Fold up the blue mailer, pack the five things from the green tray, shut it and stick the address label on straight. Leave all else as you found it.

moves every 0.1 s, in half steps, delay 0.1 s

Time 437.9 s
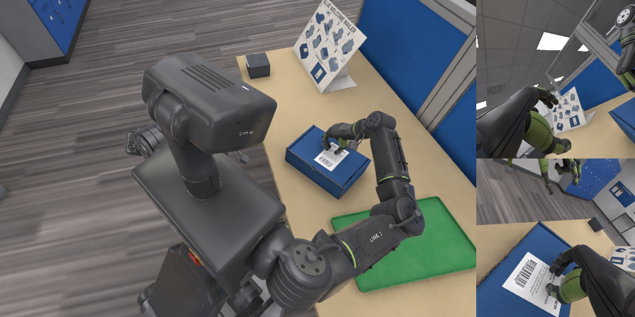C554 R573696398500600500432500574019t515530625i523564625m506565625r490540566l479539560e580652309 L511676421563553557461585464070t515496625i524411625m506411626r490460566l479461559e395674397

R500508496
R500496496i501501500
R504486498m500500501
R522482517
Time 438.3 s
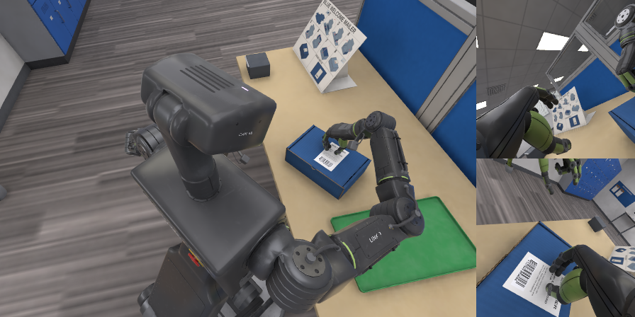C554 R573695398500600499432500574020t515530625i524564625m506565625r490540566l479539560e580651310 L511677421563553557461585464070t515496625i524411625m506411626r490460566l479461559e395674398

R536488533
R525500523
R509506507
R500512498
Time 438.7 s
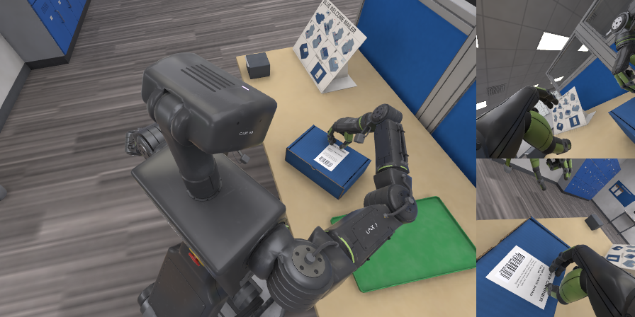C554 R578695403499600499432500574020t515529625i524565625m506565626r490540566l479539560e577648316 L511677421563553557461585464070t515496625i524411625m506411626r490460566l479461559e395674397

R500516496502500498500e500502498
hold
R501510494i499500500m500501500
R500510496i499499500
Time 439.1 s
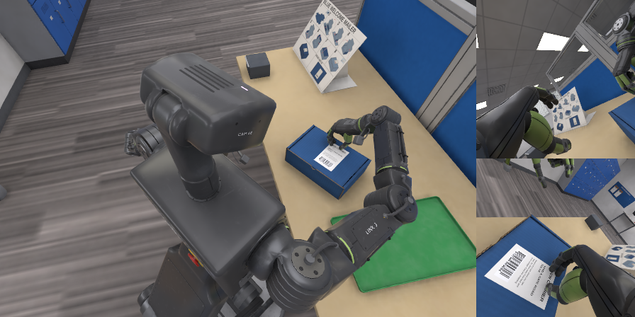C554 R578696403500600501432500574019t515530624i524565625m506564625r490540566l479539560e577648316 L511677421563553557461585464070t515496625i524411625m506411626r490460566l479461559e395674397

hold
hold
Rt499499500
hold
L500496496
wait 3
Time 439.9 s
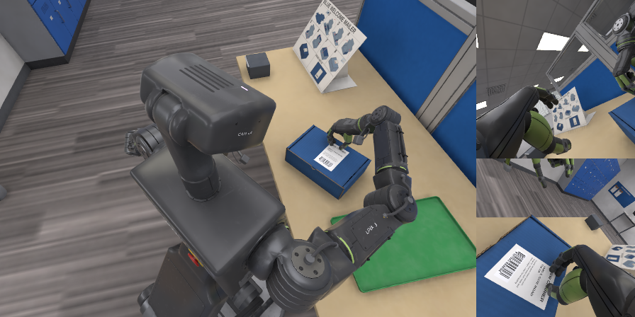C554 R578696403500600501432500574019t515529624i523564625m506564625r490540566l479539560e577648316 L511676421563553557461585464070t515496625i524411625m506411626r490460566l479461559e395674397

R504476486t499486499i500513500m499515500
R510444471t499470499i501525500m499528500 L502498498
R517440444t500475500i500525500m500524500
R522462416t501487500i500514500m500512500
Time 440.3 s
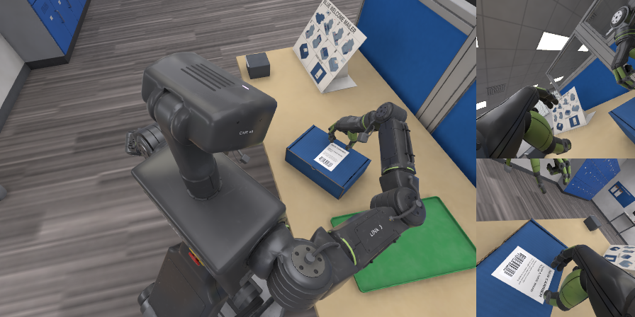C554 R580688398500600500432500574066t514506624i524586626m506588625r490540566l479539560e582646309 L511676421563553557461585464070t515496625i524411625m506411626r490460566l479461559e395674397

R526476400i500504500
R528478401m500499500
R528480403498500502500t500501500i500499500e525494412
R528480405e520488416
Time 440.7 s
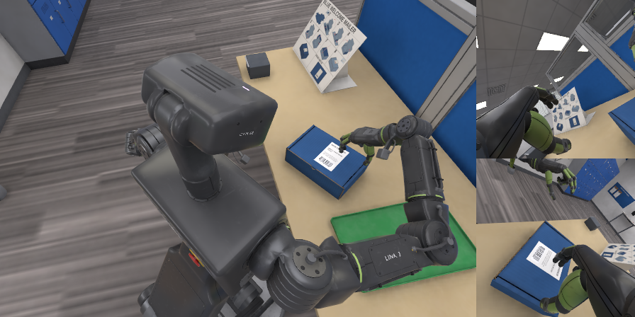C554 R586683376501600501432500574071t515504624i524590626m506590625r490540566l479539560e589647289 L511676421563553557461585464070t515496625i524411625m506411626r490460566l479461559e395674397

R528480405
R528478405
R530478405
R528480403
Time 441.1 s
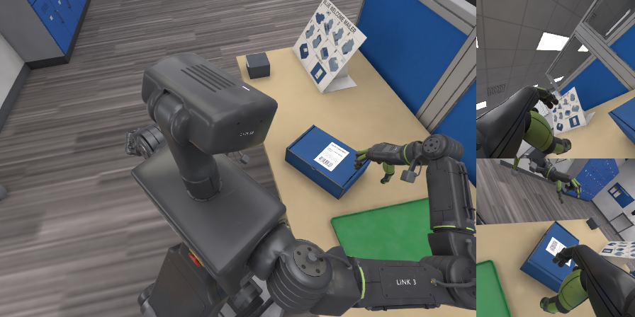C554 R593679356501600500433500574070t515504624i524589626m506589625r490540566l479539560e591645270 L511676421563553557461585464070t515496625i524411625m506411626r490460566l479461559e395674397

R528478403
R525480410
R515486445
hold
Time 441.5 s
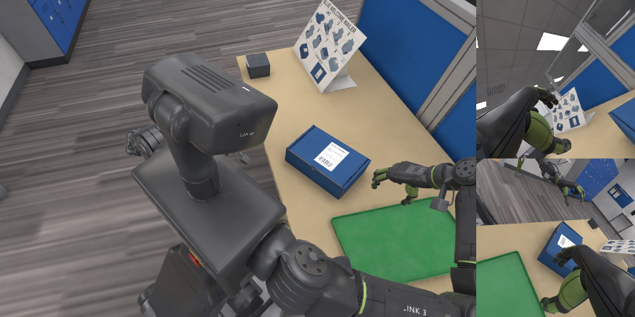C554 R598675338501600501432500574070t515504624i524589626m506589625r490540566l479539560e589642255 L511676421563553557461585464070t515496625i524411625m506411626r490460566l479461559e395674397

hold
hold
R498498500500500502500
hold
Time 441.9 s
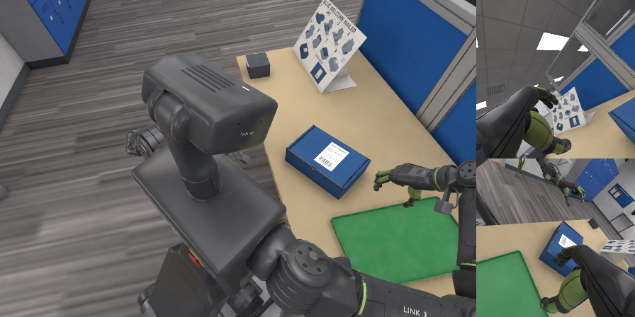C554 R598675338500600500432500574070t515504624i524589626m506589625r490540566l479539560e589642256 L511676421563553557461585464070t515496625i524411625m506411626r490460566l479461559e395674397

hold
hold
hold
hold
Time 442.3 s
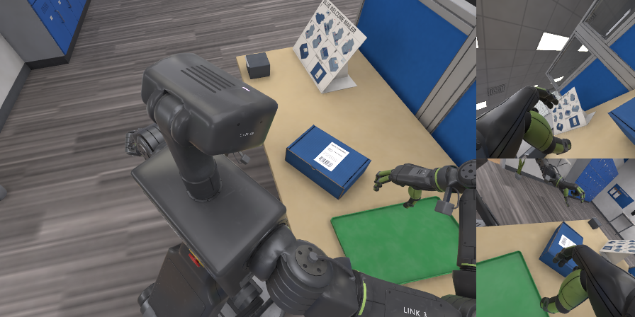C554 R598675338500600500432500574070t515504624i524589626m506589625r490540566l479539560e589642256 L511676421563553557461585464070t515496625i524411625m506411626r490460566l479461559e395674397

hold
hold
hold
hold
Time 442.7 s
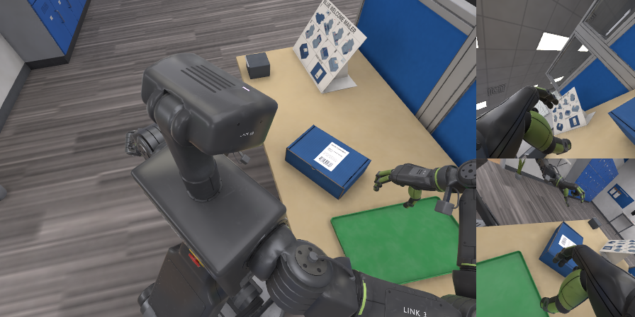C554 R598675338500600500432500574070t515504624i524589626m506589625r490540566l479539560e589642256 L511676421563553557461585464070t515496625i524411625m506411626r490460566l479461559e395674397

done
